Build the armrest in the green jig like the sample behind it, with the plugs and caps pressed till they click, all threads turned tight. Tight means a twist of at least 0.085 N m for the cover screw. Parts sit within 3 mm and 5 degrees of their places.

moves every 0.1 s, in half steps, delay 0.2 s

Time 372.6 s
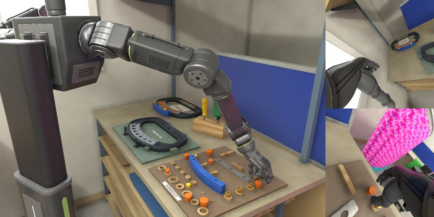C519 R587643449500600500576500435036t512515604i520564605m505564606r492534556l483532550e530539441 L371532606500600501446501416081t513510603i518411604m503410605r489410602l476412586e300519549

R498508500
hold
hold
hold
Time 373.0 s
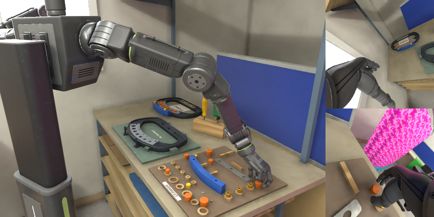C519 R587645449500600500576500435036t512515604i520564605m505564606r492534556l483532550e529541443 L371532606500600501446501416081t513510603i518411604m503410605r489410602l476412586e300519549

hold
Rt500505500i500495500m500494500
hold
Ri500495500
Rt500504500i500495500m500494500
Rt500503500i500495500m500494500
Rt500503500i500495500m500494500
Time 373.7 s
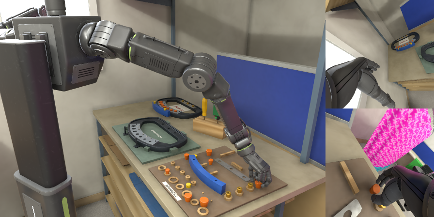C519 R587645449500600500576500435027t513519604i520559605m505558606r492534556l483532550e529541443 L371532606500600501446501416081t513510603i518411604m503410605r489410602l476412586e300519549

Rt500504500i500495500m500494500
Rt500502500i500495500m500494500
Ri500499500m500498499
Rt501507499i499498499m500497498r500500498l500501499
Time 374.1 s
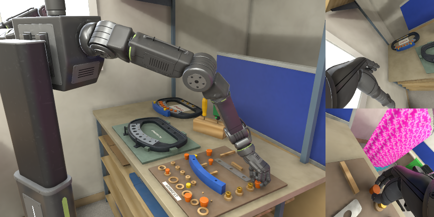C519 R587645449500600500576500435019t513521605i520554606m506551606r492534556l483532550e529541443 L371532606500600501446501416081t513510603i518411604m503410605r489410602l476412586e300519549

Rt501512497i499496498m499496497l500500498
Rr500500497
Rt501512497i499494499m499494498l501500498
Rm500494498r500500498l501500498
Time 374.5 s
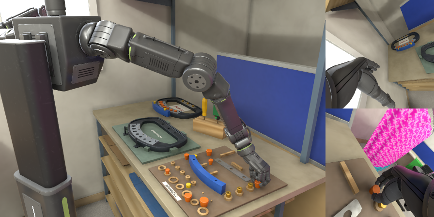C519 R587645449500600500576500435017t513523604i520554605m505551605r492534554l482533549e529541443 L371532606500600501446501416081t513510603i518411604m503410605r489410602l476412586e300519549

Ri499493498r500500498
Rr500500498l500500498
hold
Rt500511497r500500498l500500498
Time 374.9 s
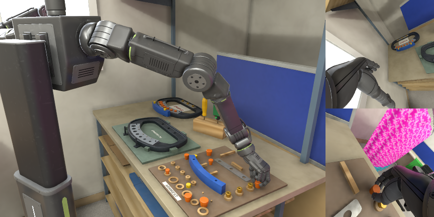C519 R587645449500600500576500435017t513523604i520553606m505551606r492534552l483533547e529541443 L371532606500600501446501416081t513510603i518411604m503410605r489410602l476412586e300519549

hold
hold
Rr500501498l500501498
hold
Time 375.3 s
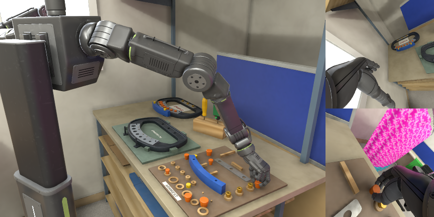C519 R587645449500600500576500435017t512522604i520553605m505551606r492533550l482533545e529541443 L371532606500600501446501416081t513510603i518411604m503410605r489410602l476412586e300519549

R500498500
hold
Rr500501499l500501500
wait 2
R498474500
R496448502r499501499l500501499
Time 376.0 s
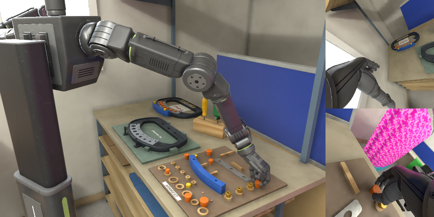C519 R587645449500600500576500435017t512522604i520553605m505551606r492535548l482535543e529541443 L371532606500600501446501416081t513510603i518411604m503410605r489410602l476412586e300519549

R481426513500492500500
R465420529500482500500
R440432550500470500500
R419448567500460500500
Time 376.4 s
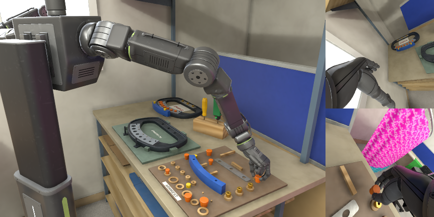C519 R585636451500600500578500438017t512522604i520553605m505551606r491536547l482536542e530533436 L371532606500600501446501416081t513510603i518411604m503410605r489410602l476412586e300519549

R405462580500452500500
R399470586502448500500
R397474588502446500500
R395478588502446500500e500488494
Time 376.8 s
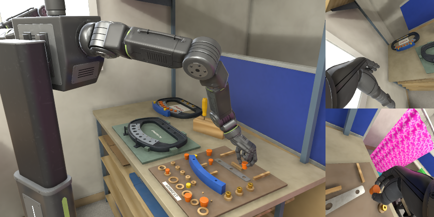C519 R573629462500600499590500457017t512522604i520553605m505551606r491536547l482536542e528528429 L371532606500600501446501416081t513510603i518411604m503410605r489410602l476412586e300519549

R395480588500446500500
R395484588500446500500
R395486588500446502500
R395490586500446502500
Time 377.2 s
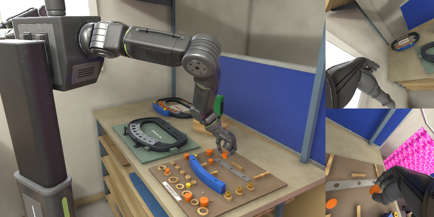C519 R557626475501600499599499484017t512522604i520553605m505551606r491536547l482536542e528526429 L371532606500600501446501416081t513510603i518411604m503410605r489410602l476412586e300519549

R397492588502446502500
R397494586502446500500
R397496586502446500500
R397498586500448500500e514520557
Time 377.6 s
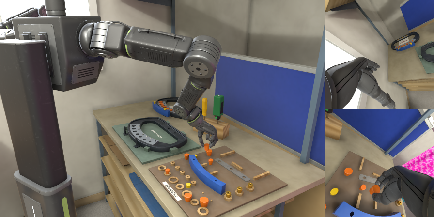C519 R541625489500600499599500513017t512522604i520553605m505551606r491536547l482536542e530529433 L371532606500600501446501416081t513510603i518411604m503410605r489410602l476412586e300519549

R397498588500448502500
R397500586500448502500
R397500588502446502500
R397500586502446500500
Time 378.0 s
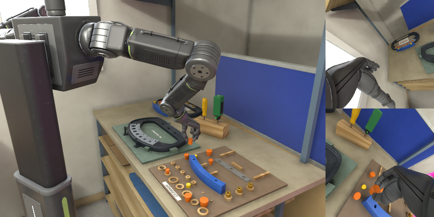C519 R526625503500600499592500540017t512522604i520553605m505551606r491536547l482536542e531532442 L371532606500600501446501416081t513510603i518411604m503410605r489410602l476412586e300519549

R397500586502446500500e501528584
R397502586500446500500e499526590
R397504586500446502500e494524596
R397506586500448500500e488526598
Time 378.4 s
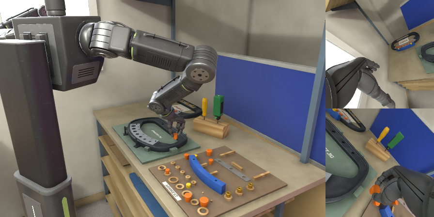C519 R510625516501600500577500564017t512522604i520553605m505551606r491536547l482536542e532537454 L371532606500600501446501416081t513510603i518411604m503410605r489410602l476412586e300519549

R397506586498448498500e480528605
R395508588496450492500e472528615
R393510588496450488500e461530623
R391512590495450484500e451530626
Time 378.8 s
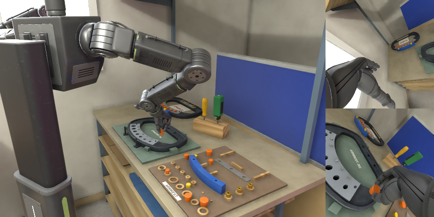C519 R492626532503600498553500585017t512522604i520553605m505551606r491536547l482536542e529541470 L371532606500600501446501416081t513510603i518411604m503410605r489410602l476412586e300519549

R391514590495450482500t502512497e441526626
R393516588495452482500e431522624
R397518586495452482500e426518615
R403524578495454482500e424518601
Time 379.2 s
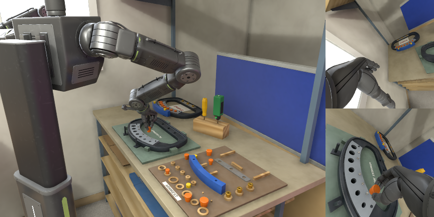C519 R478629544512599497532499595017t513522604i520553605m505551606r491536547l482536542e521546490 L371532606500600501446501416081t513510603i518411604m503410605r489410602l476412586e300519549

R426532557495458484500e433518578
R451540536496466488500
R475532517498478492500
hold
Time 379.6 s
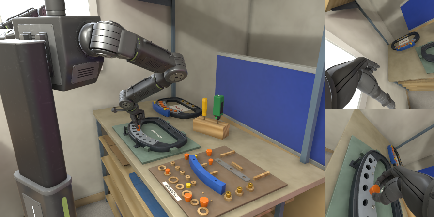C519 R464634555522597498508500600017t513522604i520553605m505551605r491536547l482536542e511548503 L371532606501600500446501416081t513510603i518411604m503410605r489410602l476412586e300519549

hold
hold
hold
hold
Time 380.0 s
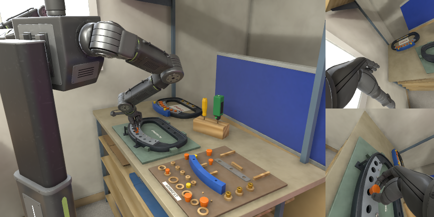C519 R464636556523597499505500600017t513522604i520553605m505551605r491536547l482536542e509550505 L371532606501600501446501416081t513510603i518411604m503410605r489410602l476412586e300519549

R502506498498500500500
R504512498494502500500
R502514498
R498512498496500502500
R500508498498500510500
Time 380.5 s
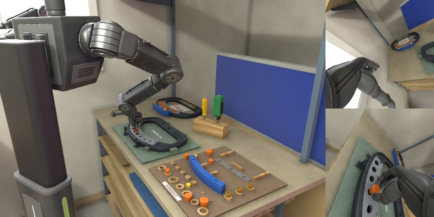C519 R464637556523597496506502600017t513522604i520553605m505551605r491536547l482536542e508550505 L371532606501600501446501416081t513510603i518411604m503410605r489410602l476412586e300519549

R504506496499500520500
R510506496501500532500
R516506497503500538500
R514510497503500534500e527498467
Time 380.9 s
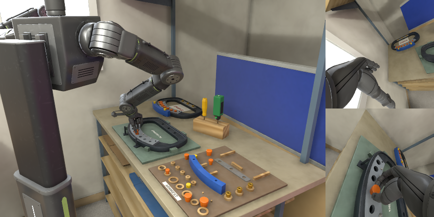C519 R464639556516599495505504600017t513522604i520553605m505551605r491536547l482536542e510550503 L371532606501600501446501416081t513510603i518411604m503410605r489410602l476412586e300519549

R512514496503500524500
R506512496t500512497m500495498
hold
hold
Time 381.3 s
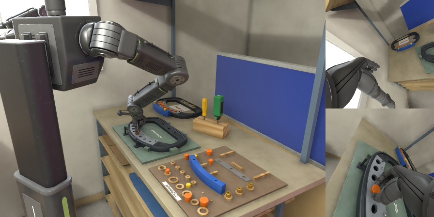C519 R466641556500600497505503600017t513522604i520553605m505551605r491536547l482536542e513550498 L371532606501600501446501416081t513510603i518411604m503410605r489410602l476412586e300519549

hold
R500500498
hold
Rt501509498i499496499m500496499
Rt500503500i500499500m500499500
Rt500499500i500501500m500501500
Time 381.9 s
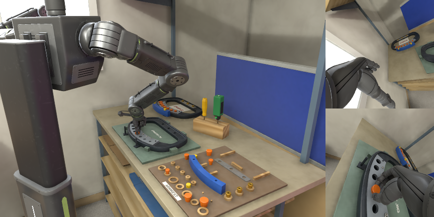C519 R465641556500600497505503600017t512522604i520553605m505551606r491536547l482536542e513551498 L371532606501600501446501416081t513510603i518411604m503410605r489410602l476412586e300519549

Rt500499500i500501500
Rt500498500i500502500m500502500
Rt500498500i500503500m500503500
Rt500495500i500506500m500507500r500499501l500499501
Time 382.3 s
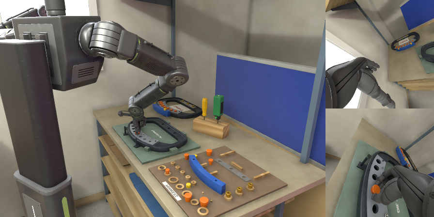C519 R465641556500600497505503600021t512520605i520554605m505552606r491536547l482536542e513551498 L371532606501600501446501416081t513510603i518411604m503410605r489410602l476412586e300519549

Rt501496500m500508500l501497502
Rt501499500i500504500r500498505l500499503
Rr500499504l501499505
Rm500501499
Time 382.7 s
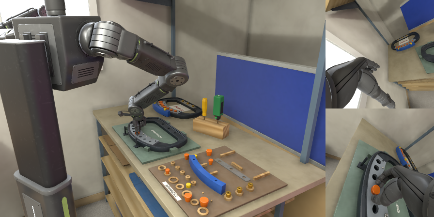C519 R465641556500600497505503600031t512516605i520560605m505560606r491535548l482533544e513551498 L371532606501600501446501416081t513510603i518411604m503410605r489410602l476412586e300519549

Rr500501503
Rr500501503
Rl500500501
R500498498r500500502l500500501
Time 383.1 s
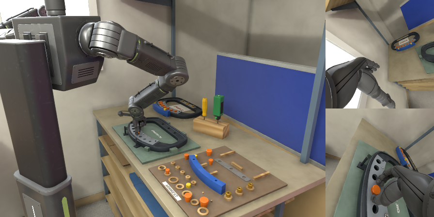C519 R465641556500600497505503600031t513517605i520561605m505561605r491534552l482533548e513551498 L371532606501600501446501416081t513510603i518411604m503410605r489410602l476412586e300519549

R500486498l500500501
R500474498
R500460498r500499501l500500501
R502454498
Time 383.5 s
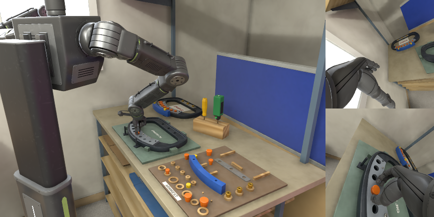C519 R465640556500600497505503600031t513517605i520561605m505561605r491535555l482533549e514550498 L371532606501600501446501416081t513510603i518411604m503410605r489410602l476412586e300519549

R500462498
Rl501499500
hold
hold
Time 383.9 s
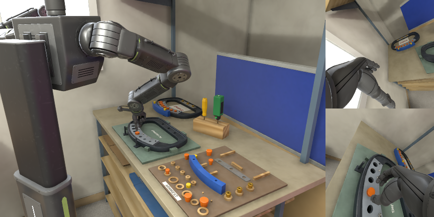C519 R465634556500600497505503600031t513517605i520561605m505561605r491534556l482533550e516547498 L371532606501600501446501416081t513510603i518411604m503410605r489410602l476412586e300519549

hold
hold
R500484496
R500468498e508476506
R500460498
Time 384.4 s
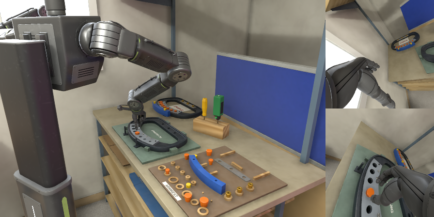C519 R465633556500600497505503600031t513517605i520561605m505561605r491534556l482532550e516546498 L371532606501600501446501416081t513510603i518411604m503410605r489410602l476412586e300519549

R502460498
hold
hold
R500494496
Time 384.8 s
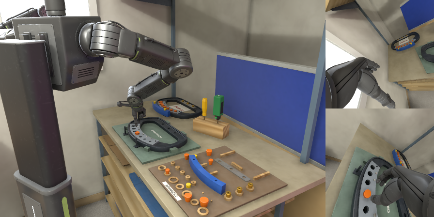C519 R465628556500600497505503600031t513517605i520561605m505561605r491534556l482532550e518542498 L371532606501600501446501416081t513510603i518411604m503410605r489410602l476412586e300519549

R500496498
hold
R500498498
hold
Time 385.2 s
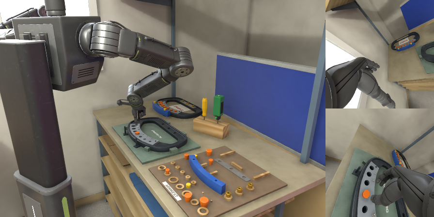C519 R465627556500600497505503600031t513517605i520561605m505561605r491534556l482532550e518542498 L371532606501600501446501416081t513510603i518411604m503410605r489410602l476412586e300519549

B499507494
B498518484
B496532472
B495542463
B494551456
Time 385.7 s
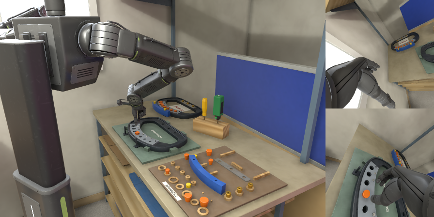C519 R464627555499600497509503600031t513517605i520561605m505561605r491534556l482532550e513542496 L372531609500600501443501418081t513510603i518411604m503410605r489410602l476412586e298519556

B495555452
B495555452
B495551455
B495545460
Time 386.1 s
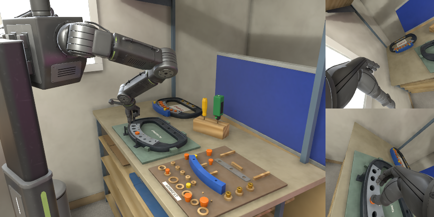C519 R454627558500600497522503598031t513517605i520561605m505561605r491534556l482532550e496542492 L369532624501600500433501426081t513510603i518411604m503410605r489410602l476412586e291519579

B496536468
B497523479
B499510491
hold
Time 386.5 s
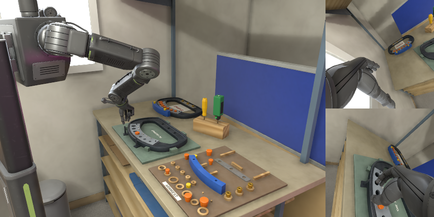C519 R448627560499600497531503595031t513517605i520561605m505561605r491534556l482532550e484542490 L370532634501600500426501433081t513510603i518411604m503410605r489410602l476412586e288519597

hold
hold
hold
hold
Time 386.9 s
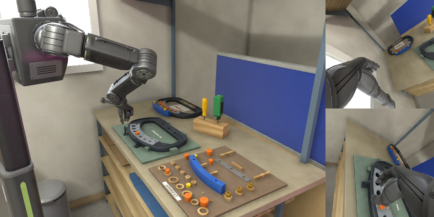C519 R449627559499600497531503595031t513517605i520561605m505561605r491534556l482532550e484542490 L372532633500600501426501433081t513510603i518411604m503410605r489410602l476412586e288519597

hold
hold
hold
hold
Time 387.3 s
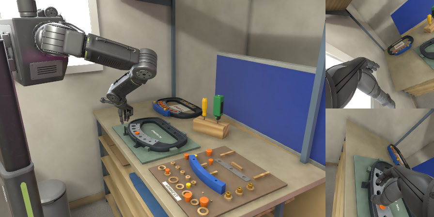C519 R448627560499600497531503595031t513517605i520561605m505561605r491534556l482532550e484542490 L370532634501600500426501433081t513510603i518411604m503410605r489410602l476412586e288519597

hold
hold
hold
R517498479500510500500t500495500i500505500m500505500
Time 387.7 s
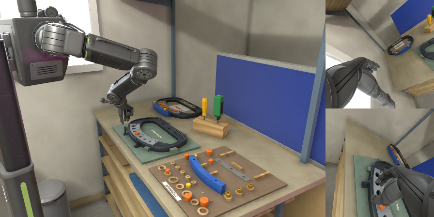C519 R449627560499600497531503595031t513517605i520561605m505561605r491534556l482532550e484542490 L371532633501600500426501433081t513510603i518411604m503410605r489410602l476412586e288519597

R536496457502520500500t500494500i500506500m500506500
R559496434502534498500
R571494417502542498500e519498417
R580494407502548498500e517494409
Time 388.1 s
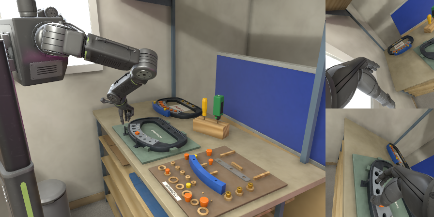C519 R451627557499600497536503593039t512513605i520565606m505566605r491534556l482532550e485542485 L371532633501600500426501433081t513510603i518411604m503410605r489410602l476412586e288519597

R584494401502550498500e514490404
R586494399502552498500e510488402
R584494397502552498500e506486400
R584496397502552498500e502484406
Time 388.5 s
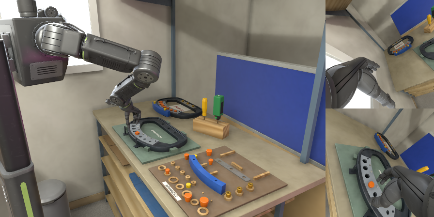C519 R463626543499600499558502581042t512512605i520567605m505567605r491534556l482532550e488541470 L371532633501600500426501433081t513510603i518411604m503410605r489410602l476412586e288519597

R582496397502552498500
R580498397500552498500
R578498395500552498500
R576498393500552498500e487482421
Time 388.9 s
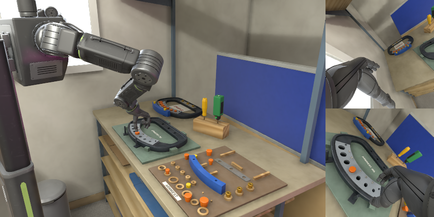C519 R478625526500600500580500559042t512512605i520567605m505567605r491534556l482532550e487539455 L371532633501600500426501433081t513510603i518411604m503410605r489410602l476412586e288519597

R574498393500552500500e485480425
R572500391500552500500e485476431
R570500391500552500500e482476435
R568502388498552500500
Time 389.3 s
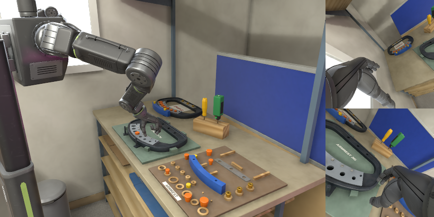C519 R488625512500600500592500538042t512512605i520567605m505567605r491534556l482532550e485536443 L371532633501600500426501433081t513510603i518411604m503410605r489410602l476412586e288519597

R568502388498552500500
R564502388498552500500
R564502386500552498500
R560504386500552498500
